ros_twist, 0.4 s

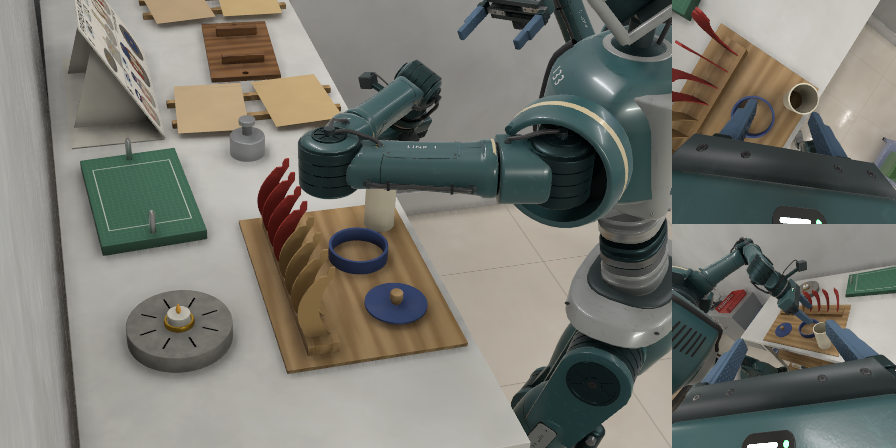R 330 -193 347, 14 93 -34, 96 -21 -19, 110. L 424 31 173, 38 -18 -91, -42 -91 0, 72. Base. Camera -306 1463 1161, 40 -71 -57, -86 -51 3

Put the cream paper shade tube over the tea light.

right_twist: {linear: {x: 0.000, y: 0.000, z: 0.000}, angular: {x: 0.00, y: 0.00, z: 0.00}}
right_gripper: {position: 0.110}
left_twist: {linear: {x: 0.002, y: -0.071, z: -0.065}, angular: {x: 0.01, y: 0.00, z: -0.11}}
left_gripper: {position: 0.072}
cmd_vel: {linear: {x: 0.000, y: 0.000}, angular: {z: 0.000}}
